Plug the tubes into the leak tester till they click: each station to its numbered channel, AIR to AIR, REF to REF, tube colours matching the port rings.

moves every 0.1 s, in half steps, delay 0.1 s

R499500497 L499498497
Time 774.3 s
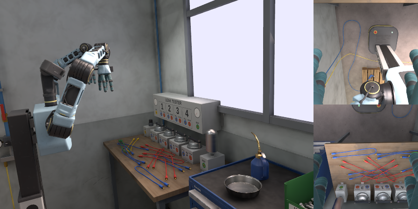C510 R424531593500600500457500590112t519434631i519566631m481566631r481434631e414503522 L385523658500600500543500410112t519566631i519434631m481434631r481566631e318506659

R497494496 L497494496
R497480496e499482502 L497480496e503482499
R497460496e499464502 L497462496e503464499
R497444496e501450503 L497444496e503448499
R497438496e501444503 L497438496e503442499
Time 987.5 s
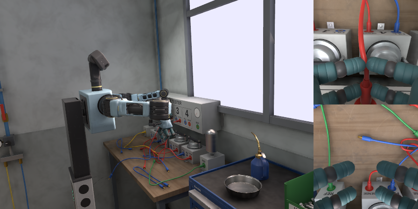C510 R505617606500600500456500590023t518480609i519520609m481520609r481480609e496554530 L510612706501600500455500589000t519508608i519492607m481489607r481512607e433566713

L519500511503500495500
L519500511503500495500
L519500511
L522500513
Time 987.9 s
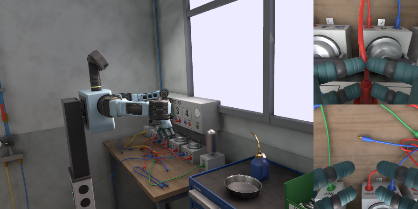C510 R505617606500600500456500590023t518480609i519520609m481520609r481480609e496554530 L512612706503600501455500589000t519508608i519492607m481489607r481512607e434566712

L524500514
hold
L517500511
hold
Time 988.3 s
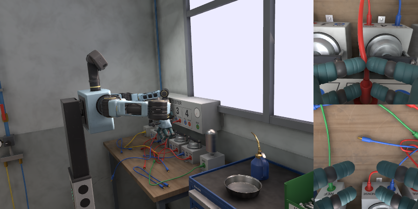C510 R504617605501600500456500590023t518480609i519520609m481520609r481480609e496554530 L513612707504600502455500589000t519508608i519492607m481489607r481512607e436566711

hold
hold
hold
hold
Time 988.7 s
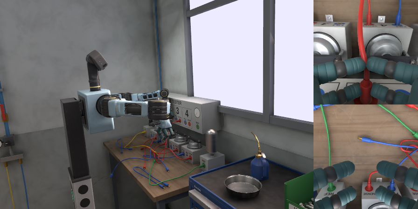C510 R504617605501600500456500590023t518480609i519520609m481520609r481480609e496554530 L513612707505600502455500589000t519508608i519492607m481489607r481512607e436566711

hold
hold
hold
hold
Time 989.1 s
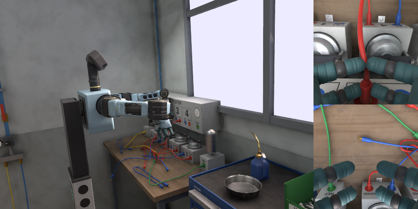C510 R504617605501600500456500590023t518480609i519520609m481520609r481480609e496554530 L513612707505600502455500589000t519508608i519492607m481489607r481512607e436566711

hold
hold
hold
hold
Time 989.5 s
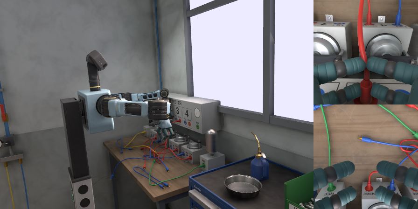C510 R504617605501600500456500590023t518480609i519520609m481520609r481480609e496554530 L513612707505600502455500589000t519508608i519492607m481489607r481512607e436566711

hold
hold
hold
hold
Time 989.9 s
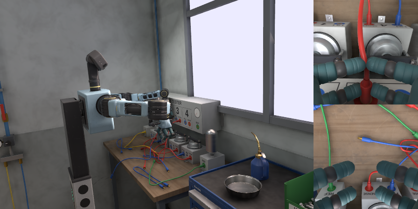C510 R504617605501600500456500590023t518480609i519520609m481520609r481480609e496554530 L513612707505600502455500589000t519508608i519492607m481489607r481512607e436566711

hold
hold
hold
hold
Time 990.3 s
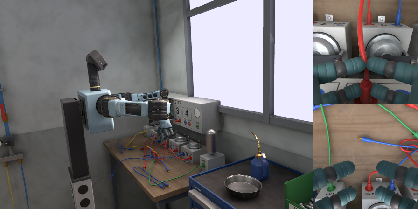C510 R504617605501600500456500590023t518480609i519520609m481520609r481480609e496554530 L513612707505600502455500589000t519508608i519492607m481489607r481512607e436566711

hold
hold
L505502504t500484484i500522477m500522477r500477476
L494502499t500490489i500516485m500516485r500483484
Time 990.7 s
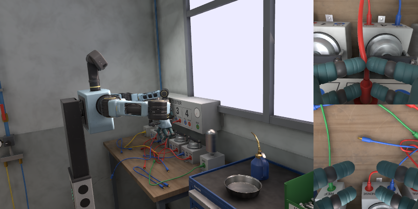C510 R504617605501600500456500590023t518480609i519520609m481520609r481480609e496554530 L513612707505600502455500589000t519508608i519492607m481489607r481512607e436566711

L492502498t500502498i500500498m500503497r500496497
L493502496t500511501i500489502m500492502r500506502
L493500497t500512502i500487503m500491502r500507502
L491498496t500511501i500487503m500491502r500508502
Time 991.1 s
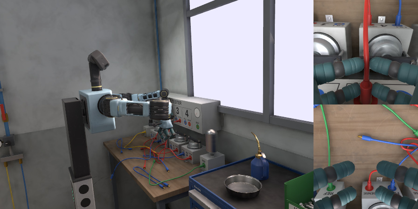C510 R506618606500600500456500590023t518480609i519520609m481520609r481480609e496554530 L513613707505600502455500589010t519514608i519488607m481486607r481515608e434566713

L486488493t500504500i500494501m500495501r500505501
L478478494i500499500m500499500r500501500
L460460491t500499500i500501500
L438450490500502500500m500501500
